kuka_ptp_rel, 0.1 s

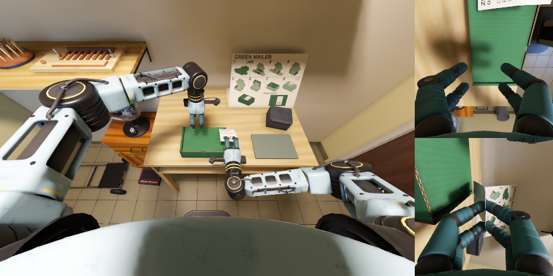R joints 42 37 -104 116 -43 -90 106, 444 -100 993, 98 -2 -21, 21 0 98, 0, tips 19 -3 130, 19 7 131, -19 6 130, -19 -4 128. L joints 85 16 -96 74 87 -81 58, 524 43 1032, 0 0 -100, -100 1 0, 50, tips 18 33 131, 19 -33 131, -19 -33 131, -19 33 131. Torso joints 839. Base. Head 0 58. Camera 123 -1 1524, 53 0 -85, 0 -100 0

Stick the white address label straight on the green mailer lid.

R: PTP_REL {A1 -0.50, A2 -3.77, A3 0.43, A4 -2.76, A5 0.40, A6 -0.72, A7 -0.72}
L: GRIP(49.3)
